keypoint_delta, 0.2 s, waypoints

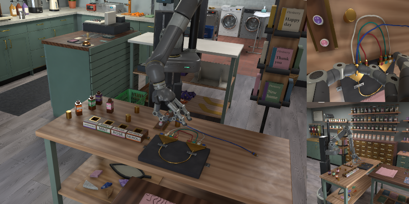R 111 656 1190, 31 93 -18, 81 -36 -47, 2, tips 0 -16 158, 30 95 176, 0 9 161, -30 95 176. Base. Camera 746, 2 42 91, 100 -5 0

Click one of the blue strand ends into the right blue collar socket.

R488514502503499503497502508t500516489i500500500m500473480r500500500 B500500500
